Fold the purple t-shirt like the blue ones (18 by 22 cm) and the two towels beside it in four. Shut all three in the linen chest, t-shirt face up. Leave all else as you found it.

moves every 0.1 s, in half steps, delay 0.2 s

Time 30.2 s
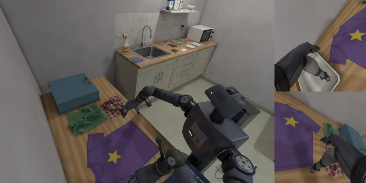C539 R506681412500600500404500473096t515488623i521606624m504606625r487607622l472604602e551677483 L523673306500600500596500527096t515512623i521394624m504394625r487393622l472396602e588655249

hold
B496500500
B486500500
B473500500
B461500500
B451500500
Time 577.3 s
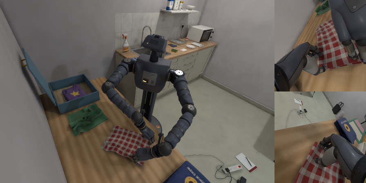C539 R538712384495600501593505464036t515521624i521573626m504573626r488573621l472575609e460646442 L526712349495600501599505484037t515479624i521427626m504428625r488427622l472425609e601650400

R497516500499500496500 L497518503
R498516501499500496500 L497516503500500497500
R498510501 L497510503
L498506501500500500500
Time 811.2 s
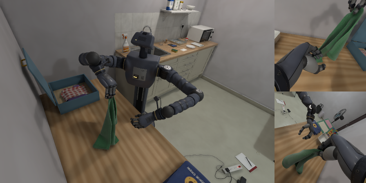C539 R475622395500599485586493450000t514543624i522552626m502550625r487547621l473549610e416608474 L511665391441561552566500575026t515473625i521433625m504433625r487432621l472430609e622640430

R512500516504498499500 L497508505
R509500511 L498504501
R505500506
Re500492503 L500500500
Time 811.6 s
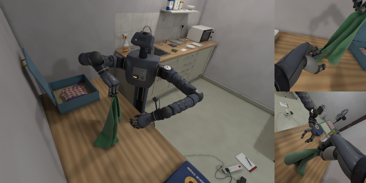C539 R478622399501599488587493450000t514543624i522552626m502550625r487547621l473549610e415608474 L510667392441561552566500575026t515473625i521433625m504433625r487432621l472430609e622641430

hold
hold
hold
hold
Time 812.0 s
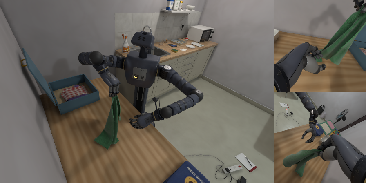C539 R478622399501599488587493450000t514543624i522552626m502550625r487547621l473549610e415607475 L510668392441561552566500575026t515473625i521433625m504433625r487432621l472430609e622641430

hold
hold
hold
hold
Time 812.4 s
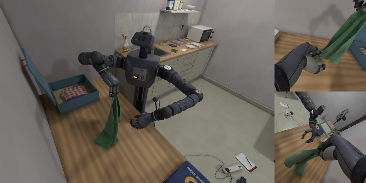C539 R478622399501599488587493450000t514543624i522552626m502550625r487547621l473549610e415607475 L510668392441561552566500575026t515473625i521433625m504433625r487432621l472430609e622641430

hold
hold
hold
hold
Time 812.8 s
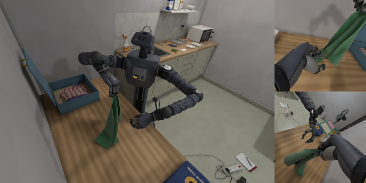C539 R478622399501599488587493450000t514543624i522552626m502550625r487547621l473549610e415607475 L510668392441561552566500575026t515473625i521433625m504433625r487432621l472430609e622641430

hold
hold
hold
hold
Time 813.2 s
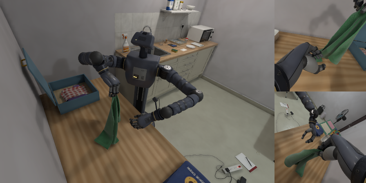C539 R478622399501599488587493450000t514543624i522552626m502550625r487547621l473549610e415607475 L510668392441561552566500575026t515473625i521433625m504433625r487432621l472430609e622641430

hold
hold
hold
hold
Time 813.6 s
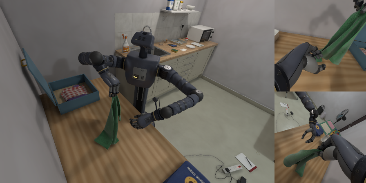C539 R478622399501599488587493450000t514543624i522552626m502550625r487547621l473549610e415607475 L510668392441561552566500575026t515473625i521433625m504433625r487432621l472430609e622641430

hold
hold
hold
hold
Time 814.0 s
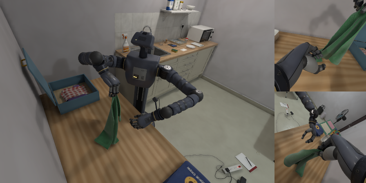C539 R478622399501599488587493450000t514543624i522552626m502550625r487547621l473549610e415607475 L510668392441561552566500575026t515473625i521433625m504433625r487432621l472430609e622641430

hold
hold
hold
hold
hold
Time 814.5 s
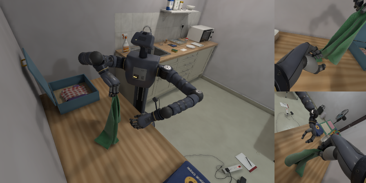C539 R478622399501599488587493450000t514543624i522552626m502550625r487547621l473549610e415607475 L510668392441561552566500575026t515473625i521433625m504433625r487432621l472430609e622641430

hold
hold
hold
hold
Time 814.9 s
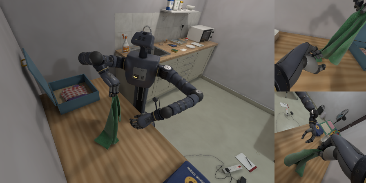C539 R478622399501599488587493450000t514543624i522552626m502550625r487547621l473549610e415607475 L510668392441561552566500575026t515473625i521433625m504433625r487432621l472430609e622641430

hold
hold
hold
hold
